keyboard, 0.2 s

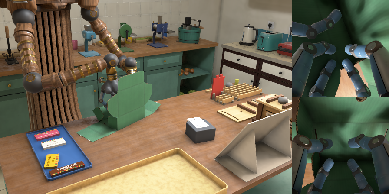R -164 718 1528, 6 100 2, 100 -6 7, 56, tips 0 -37 179, 38 -1 179, 0 38 179, -37 0 179. L -45 707 1586, 15 63 -76, -80 53 28, 37, tips 0 28 179, 28 0 179, 0 -28 179, -21 -1 176. Base. Camera 807, 1 39 92, 100 -2 0

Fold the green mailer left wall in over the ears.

R> a15 r22 w5 i4 q1 l6 x3 thumb 0 1 0 L> x1 ring -3 0 1
